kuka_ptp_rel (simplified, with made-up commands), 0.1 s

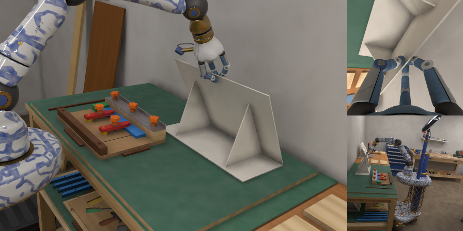R joints -1 33 -37 75 42 56 -48, 664 -190 273, 50 2 -86, 86 6 50, 0, tips 0 -9 146, 5 4 145, -6 4 143. Torso joints 531. Base. Camera -126 -945 593, 59 71 -39, 79 -61 8

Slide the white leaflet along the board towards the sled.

PTP_REL {A1 -1.75, A2 -0.67, A3 -0.09, A4 1.05, A5 -0.82, A6 -0.90, A7 1.38}
GRIP(13.9)
